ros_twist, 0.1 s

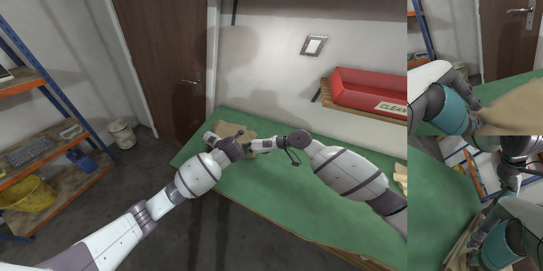R 677 -198 866, 46 23 -85, -14 97 19, 0, tips 21 48 154, 30 68 156, 5 69 156. L 713 8 868, 48 -7 -87, -44 -88 -17, 0, tips 19 -48 152, 32 -65 155, 4 -64 155. Base. Head 6 46. Camera 183 8 1469, 70 7 -72, 10 -100 0

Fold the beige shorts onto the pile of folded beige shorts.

right_twist: {linear: {x: -0.005, y: -0.027, z: -0.001}, angular: {x: 0.00, y: 0.00, z: 0.00}}
right_gripper: {position: 0.000}
right_thumb: {thumb_x: 0.000, thumb_y: 0.000, thumb_z: 0.000}
right_index: {index_x: 0.000, index_y: 0.000, index_z: 0.000}
right_middle: {middle_x: 0.000, middle_y: 0.000, middle_z: 0.000}
left_twist: {linear: {x: 0.000, y: 0.000, z: 0.000}, angular: {x: 0.00, y: 0.00, z: 0.00}}
left_gripper: {position: 0.000}
left_thumb: {thumb_x: 0.000, thumb_y: 0.000, thumb_z: 0.000}
left_index: {index_x: 0.000, index_y: 0.000, index_z: 0.000}
left_middle: {middle_x: 0.000, middle_y: 0.000, middle_z: 0.000}
cmd_vel: {linear: {x: 0.000, y: 0.000}, angular: {z: 0.00}}
head: {pan: 0.00, tilt: 0.00}
